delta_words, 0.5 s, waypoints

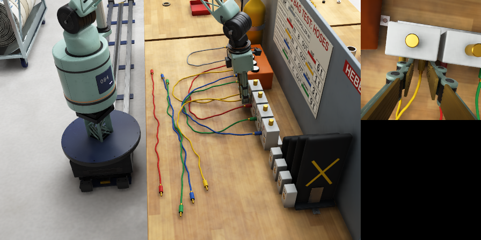R 232 1036 1363, 14 99 1, 8 0 -100, 28. Base. Camera 1895, -3 65 76, 100 4 0

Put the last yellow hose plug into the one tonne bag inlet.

R left 31 up 45 near 33 cw 8 B500500500
